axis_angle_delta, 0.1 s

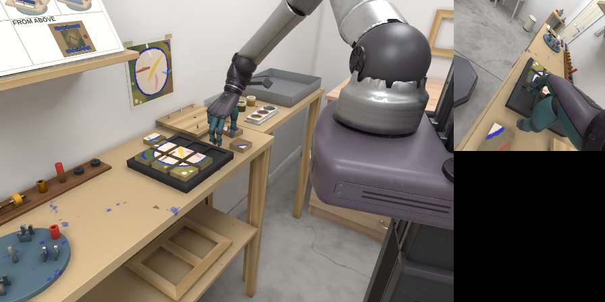R 424 -279 931, 1 2 -100, 30 95 2, 65, tips 15 7 125, 24 87 125, 6 86 125, -10 41 66, -22 39 60. Base. Camera 153 585 1385, 25 -84 -49, -95 -30 2

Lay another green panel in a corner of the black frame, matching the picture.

position: -2.9 -6.4 -1.0; rotation: -0.53 0.28 -0.80 1.6; gripper: 6.5; thumb: 0.0 0.0 0.0; index: 0.0 0.0 0.0; middle: 0.0 0.0 0.0; ring: 0.0 0.0 -0.1; little: 0.0 0.0 0.0
base: 0.0 0.0 0.0
